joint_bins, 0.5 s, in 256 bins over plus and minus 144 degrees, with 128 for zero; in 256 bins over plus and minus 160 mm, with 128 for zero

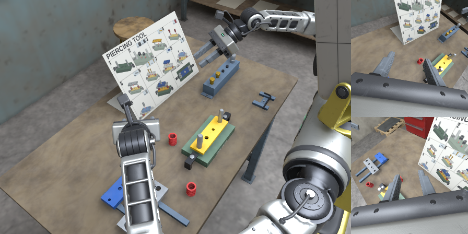R joints 87 70 -77 115 -80 45 -7, 490 -171 288, 52 64 -57, 78 -63 0, 40. L joints 89 70 -79 116 -80 44 -7, 490 170 286, 51 -64 -57, -78 -63 0, 66. Torso joints 482. Base. Camera 115 562 879, 37 -57 -73, -84 -54 0

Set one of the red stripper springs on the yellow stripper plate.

128 128 128 128 128 128 128 92 120 117 125 124 124 121 123 135 128 128 128 128
